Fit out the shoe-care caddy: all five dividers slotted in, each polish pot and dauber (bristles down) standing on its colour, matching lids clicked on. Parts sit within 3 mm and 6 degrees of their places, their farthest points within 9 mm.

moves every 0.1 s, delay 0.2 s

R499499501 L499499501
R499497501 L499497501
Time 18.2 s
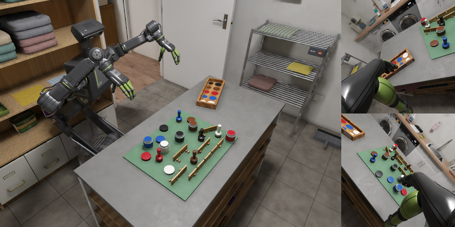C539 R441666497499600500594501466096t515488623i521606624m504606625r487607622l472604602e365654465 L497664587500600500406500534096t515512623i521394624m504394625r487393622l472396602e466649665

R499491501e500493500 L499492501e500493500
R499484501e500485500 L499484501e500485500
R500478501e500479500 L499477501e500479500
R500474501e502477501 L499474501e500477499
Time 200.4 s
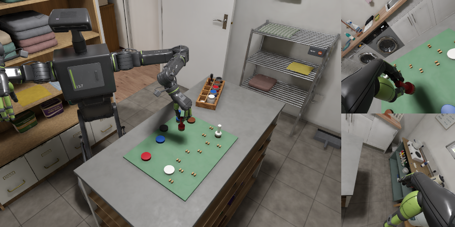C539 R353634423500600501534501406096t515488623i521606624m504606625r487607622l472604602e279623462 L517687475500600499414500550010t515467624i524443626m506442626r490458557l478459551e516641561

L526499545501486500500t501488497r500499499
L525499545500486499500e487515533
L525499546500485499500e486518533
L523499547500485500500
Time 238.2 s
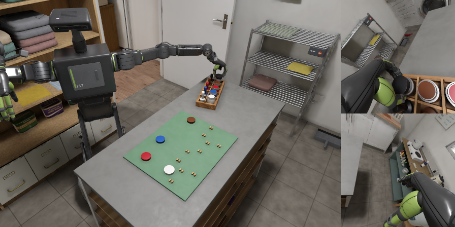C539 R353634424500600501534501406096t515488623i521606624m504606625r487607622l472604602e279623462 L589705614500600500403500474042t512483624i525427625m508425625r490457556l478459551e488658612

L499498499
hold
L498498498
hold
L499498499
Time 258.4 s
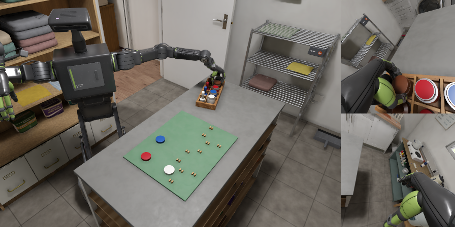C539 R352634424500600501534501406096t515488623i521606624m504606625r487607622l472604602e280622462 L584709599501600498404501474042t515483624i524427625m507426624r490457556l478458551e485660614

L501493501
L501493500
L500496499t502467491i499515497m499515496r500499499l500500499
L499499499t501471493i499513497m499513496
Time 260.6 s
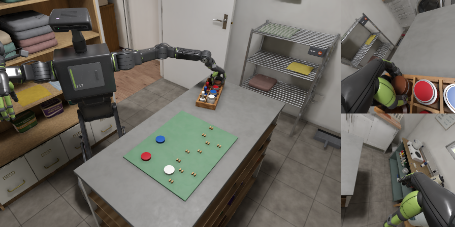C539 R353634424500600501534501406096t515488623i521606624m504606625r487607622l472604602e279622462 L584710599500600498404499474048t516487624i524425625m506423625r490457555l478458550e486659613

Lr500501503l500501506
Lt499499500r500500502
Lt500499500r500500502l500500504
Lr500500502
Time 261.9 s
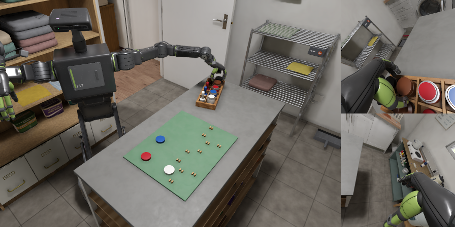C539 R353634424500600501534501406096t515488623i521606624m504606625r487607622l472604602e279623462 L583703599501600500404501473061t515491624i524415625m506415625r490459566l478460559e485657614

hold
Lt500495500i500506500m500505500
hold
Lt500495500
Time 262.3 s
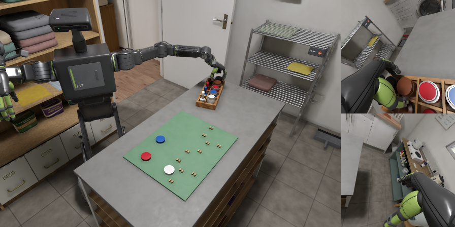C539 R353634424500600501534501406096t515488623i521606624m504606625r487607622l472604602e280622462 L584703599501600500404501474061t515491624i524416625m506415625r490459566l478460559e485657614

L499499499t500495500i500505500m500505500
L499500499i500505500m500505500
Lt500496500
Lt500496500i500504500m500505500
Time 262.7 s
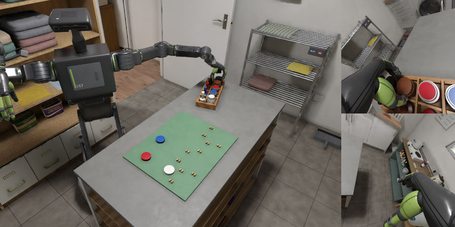C539 R353634424500600501534501406096t515488623i521606624m504606625r487607622l472604602e279623462 L583703599501600500404501474048t515485624i524423625m506422625r490459566l478460559e485657614

L499499499t500496500i500504500m500505500
Lt500496500i500504500
Lt500496500i500504500m500504500
L500499500t500496500i500504500m501504500
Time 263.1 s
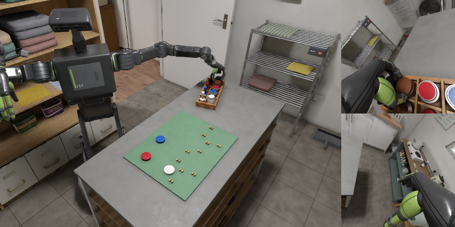C539 R353634424500600501534501406096t515488623i521606624m504606625r487607622l472604602e280622462 L583703599501600500404501474038t515481624i524428625m506428625r490459566l478460559e485657614

L500500500t500496500i500504500m501504500
Lt500496500i500504500m500504500
L499499499t500496500i500504500m500505500
Lt500496500i500504500m500505500
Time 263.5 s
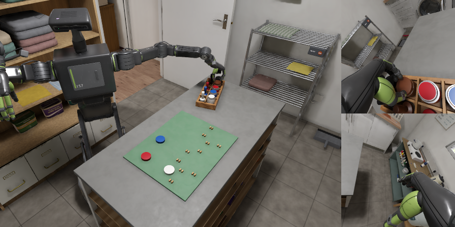C539 R353634424500600501534501406096t515488623i521606624m504606625r487607622l472604602e280622462 L584704599501600499404501474029t515476624i524433625m507432625r490459566l478460559e485657614

L499499499t500496500i500504500m500505500
Lt500495500i500504500m500505500
L499500499t500495500i500504500m500505500
L499502499t499495500i500504500m500505500
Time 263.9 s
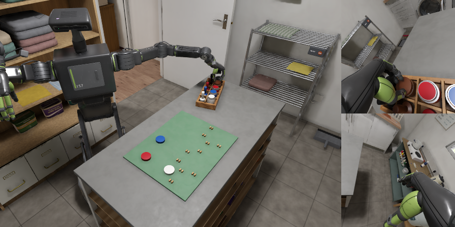C539 R353634424500600501534501406096t515488623i521606624m504606625r487607622l472604602e279623462 L584704599501600500404501474019t516472624i524438625m506438625r490459566l478460559e485657614

L499505499t499495500i500504500m500505500
L499509499t500495500i500504500m500505500
L499511499t500495500i500504500m500505500
L499517500501500501500t501494500i500505500m500505500
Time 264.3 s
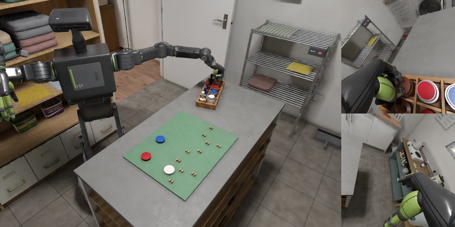C539 R353634424500600501534501406096t515488623i521606624m504606625r487607622l472604602e280622462 L584705599501600499404501474008t514467625i524442625m506444625r490459566l478460559e485658614

L500521501t501494500i500506500m500503500
L501521502t501494500
Lt502498500i500502500m500501500
L503514503t504483494i498509496m499507496r500500499l501500499
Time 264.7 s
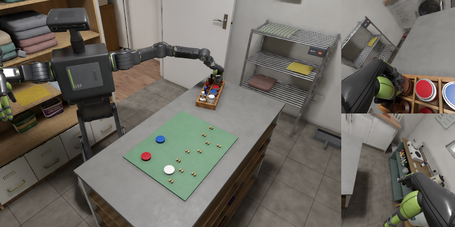C539 R351635424500600501534501406096t515488623i521606624m504606625r487607622l472604602e279622462 L583705598502600499403502474000t513462625i524446626m507449625r490459566l478460559e486658614

L503507504t506470486i496515493m498514492r500500497l501500497e497502502
L503500503t508461478i495518491m498518489e497502502
L501494502r500500497
Lt506466480r500500497l501500498
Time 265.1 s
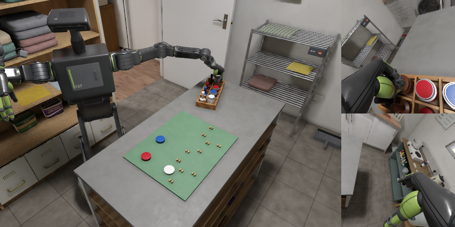C539 R353634424500600501534501406096t515488623i521606624m504606625r487607622l472604602e280622462 L583706599500600499403500474000t514458624i523453624m507451624r490459564l479460558e486658613

L498495499l501500498
Lr500500497l500500498
Lr500499497l500500498
Lt506469482m499516490r500500498
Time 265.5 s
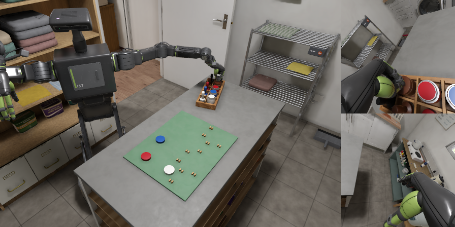C539 R353634424500600501534501406096t515488623i521606624m504606625r487607622l472604602e280623462 L584704599500600500404500474000t514455623i523453624m506451625r490460561l479460555e485658614

L500499500t505483490i499502498m499504496r500500501l501500500
Lt502513500i503481503m500481502r500501504l501501502
Lt502534501i503467502m500470502l500501505
Lt502535502m500468502l500500505
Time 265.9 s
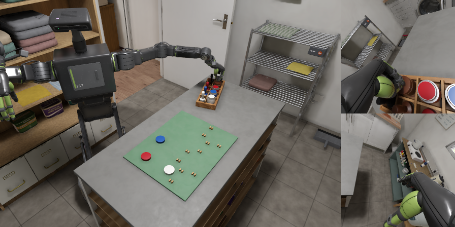C539 R353634424500600501534501406096t515488623i521606624m504606625r487607622l472604602e280623462 L584704599500600500404500474000t514454622i523451624m505449624r490460559l479460554e485658614

Lt500528502i500480500m500480500r500500502
L500499499t500512500i499491499m501491499r500500502
Lt499504500m501498499r500500502l500500501
Lr500500502
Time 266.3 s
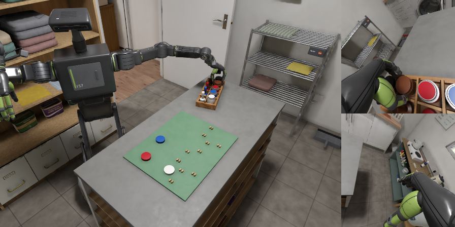C539 R353634424500600501534501406096t515488623i521606624m504606625r487607622l472604602e279623462 L584704599500600500404500474056t516489624i525419626m505416626r490460563l479461559e485658614

hold
Lt500499501i499500500m500501500
L500498500
hold
hold
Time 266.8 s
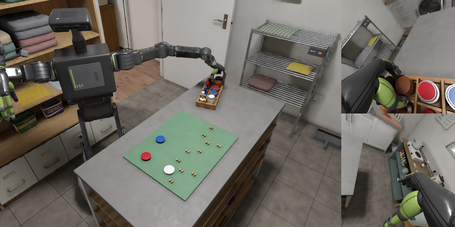C539 R353634424500600501534501406096t515488623i521606624m504606625r487607622l472604602e280623462 L584704599500600500404500474060t515491624i524416626m506416626r490460566l479461560e486658614

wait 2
L499499499
L499503499
L499507499
L500508500
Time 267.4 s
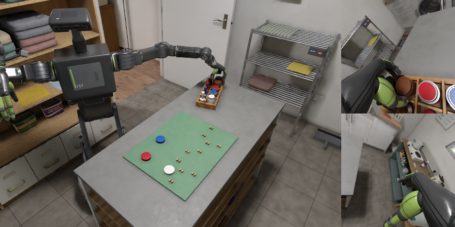C539 R353634424500600501534501406096t515488623i521606624m504606625r487607622l472604602e279623462 L584704599500600500404500474059t515490625i524416626m506416626r490460566l479461560e486658614

L500507500
L499504499
hold
hold
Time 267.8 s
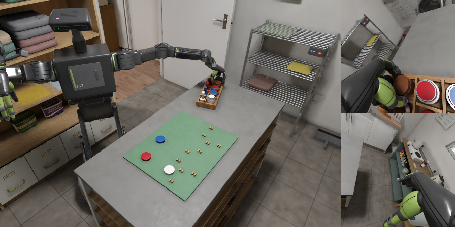C539 R353634424500600501534501406096t515488623i521606624m504606625r487607622l472604602e280622462 L584708600500600500404500474059t515490625i524416626m506416626r490460566l479461560e486659613

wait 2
Lt500497500i500504500m500505500
hold
Lt500497500i500505500m500505500
Lt500496500i500505500m500505500
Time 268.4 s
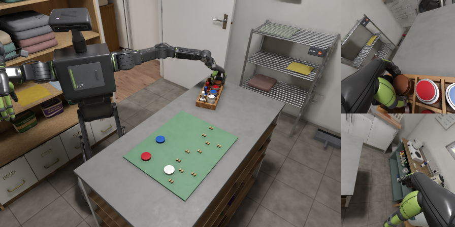C539 R353634424500600501534501406096t515488623i521606624m504606625r487607622l472604602e280623462 L584708599500600500404500474058t515490625i524417626m506417626r490460566l479461560e486659614

Li500505500m500505500
Lt500496500i500506500m501500500
Lt500500499i500506500
Lt500496499i500502499m500503499
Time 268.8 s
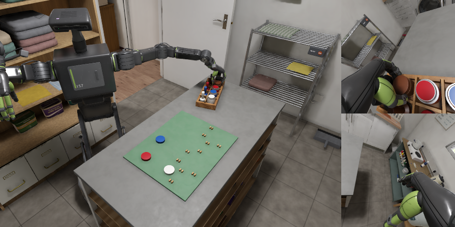C539 R353634424500600501534501406096t515488623i521606624m504606625r487607622l472604602e279623462 L584708599500600500404500474048t515486625i524423626m506424626r490460566l479461560e486659614

Lt501487498i499505499m500508498r500499498l500500498
Lt501479497i499508498m499511497r500500497l501500497
L500497499t501479496i499510498
L499496499t501479496i499511498m500511497r500500497l501499497
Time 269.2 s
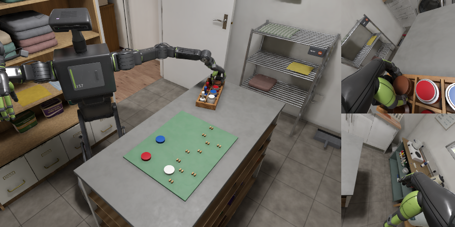C539 R353634424500600501534501406096t515488623i521606624m504606625r487607622l472604602e279623462 L584708599500600500404500474046t515485624i524425625m506425625r490460565l479461560e486659614

L498496499r500500497
L497497499l500500498
L498500499r500500497l500500498
L499502499
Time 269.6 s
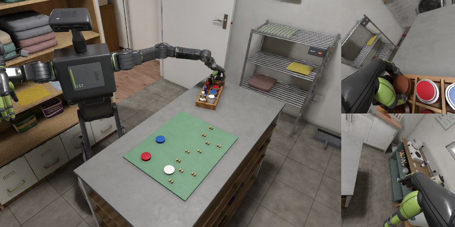C539 R353634424500600501534501406096t515488623i521606624m504606625r487607622l472604602e279623462 L584708599500600500403500474043t515484624i524425625m506425625r490460561l479460556e486659614

Lr500499497l500499498
hold
hold
Lt501489499i499505499m500505499
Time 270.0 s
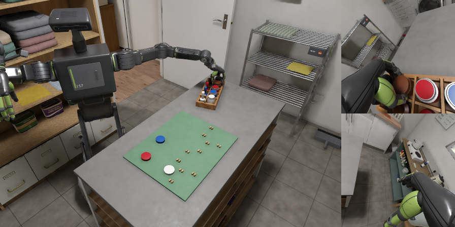C539 R353634424500600501534501406096t515488623i521606624m504606625r487607622l472604602e279623462 L584709599500600500404500474043t515484624i524425625m507425625r491460558l479460554e485659614

Lt501500500i500501500m500501500r500501501l500500501
Lt500502500i500498500m500498500
Lt500504500i500496500m500496500
Lt499509500i500488500m500488500r500500502l500500501
Lt499510500i500488500m500488500r500500503l500500502
Lt500506500i500492500m500492500r500501503
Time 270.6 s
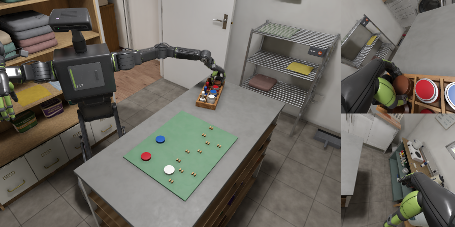C539 R353634424500600501534501406096t515488623i521606624m504606625r487607622l472604602e279623462 L584709599500600500404500474048t516486624i524423625m507423625r491460558l478459553e485659614

Lr500500502
Li499500500r500500502l500500502
Lt500499500r500500502
hold
Lr499499503l501501503
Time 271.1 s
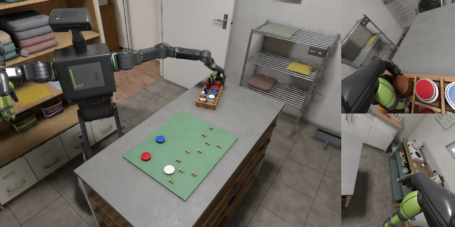C539 R353634424500600501534501406096t515488623i521606624m504606625r487607622l472604602e280622462 L584709599500600500404500474068t515495624i524412625m507412625r491460562l478459556e485659614

hold
L499497499r500500502
L499493499r500500501
L499487499
L497481493500502500500
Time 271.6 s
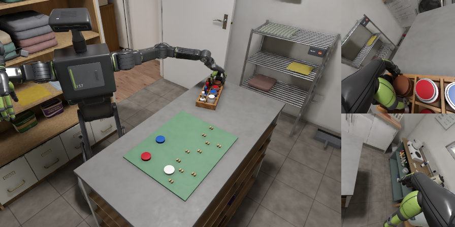C539 R353634424500600501534501406096t515488623i521606624m504606625r487607622l472604602e280623462 L584708599500600500404500474067t515494624i523412625m507412625r490460566l479460559e485659614

L492475481500505500500
L486477468500508500500
L482485457500511500500
L479493450500513500500e496504502
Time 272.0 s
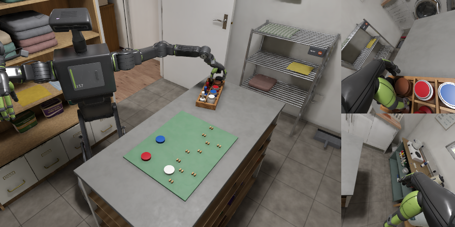C539 R353634424500600501534501406096t515488623i521606624m504606625r487607622l472604602e279623462 L581700594501600500402501479067t515494624i523412625m507412625r490460566l479460560e485656615

L477497449500514500500
L476499449500514500500
L475499449500514501500
L475499450500514501500
